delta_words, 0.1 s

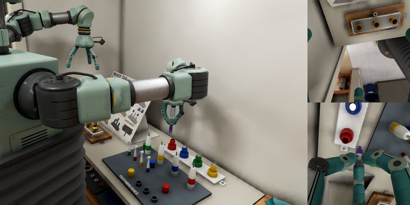R 108 433 965, -1 100 -1, -91 -1 -42, 9, tips 0 -12 145, 12 7 145, -10 6 145. L -332 255 1212, 0 100 0, 85 0 -52, 142, tips 0 82 147, 71 -41 147, -71 -41 147. Base. Camera 593, 2 34 94, 100 -7 0

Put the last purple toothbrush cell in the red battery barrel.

R right 16 down 38 away 31 tipright 1 close 9t500508496i489494494m511494493 L right 0 tipaway 0 B500500500
